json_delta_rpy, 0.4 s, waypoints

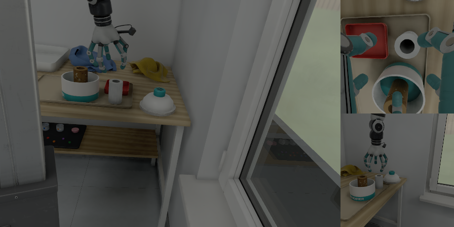R 441 -380 166, 9 -24 -97, -24 94 -25, 99, tips 0 -58 147, 54 -18 146, 34 46 146, -34 46 146, -55 -18 146. Base. Camera -506 -140 454, 78 -44 -44, -43 -89 15

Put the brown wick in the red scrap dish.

{"arm": {"position": {"x": 53.7, "y": 108.6, "z": 4.0}, "rotation": {"roll": -9.5, "pitch": 6.4, "yaw": 23.5}, "thumb": {"thumb_x": 0.0, "thumb_y": -0.2, "thumb_z": 0.0}, "index": {"index_x": 0.4, "index_y": 0.0, "index_z": 0.0}, "middle": {"middle_x": 0.3, "middle_y": 0.2, "middle_z": 0.0}, "ring": {"ring_x": -0.2, "ring_y": 0.3, "ring_z": 0.0}, "little": {"little_x": -0.4, "little_y": -0.1, "little_z": 0.0}}}
